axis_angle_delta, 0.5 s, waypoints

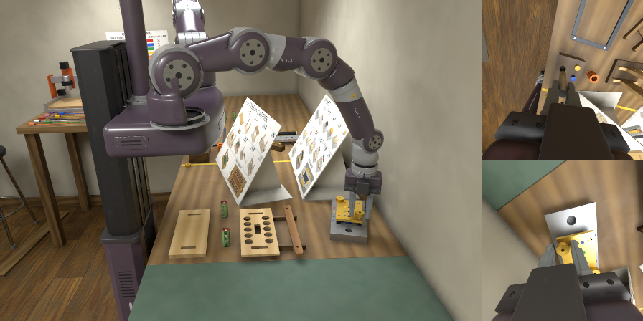R 526 -61 925, 0 1 -100, -95 32 0, 33. L -3 605 1018, 1 0 -100, 100 9 1, 17. Base. Camera 188 -994 1488, 0 92 -39, 100 -2 -3

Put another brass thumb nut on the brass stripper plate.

right position: 0.0 -0.1 0.2; rotation: 0.00 0.00 1.00 29.8; gripper: 3.1
left position: 0.0 0.0 0.1; gripper: 0.8
base: 0.0 0.0 0.0
